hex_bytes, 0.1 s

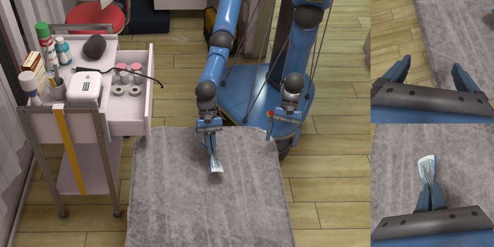R 98 1237 1005, 10 78 -62, -99 0 -16, 9. L 368 1230 1049, -16 81 -56, -91 9 40, 94. Camera 1791, 0 73 68, 100 0 0

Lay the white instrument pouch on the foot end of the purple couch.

7CF7E285E81C8107F6E99800800800800800800000
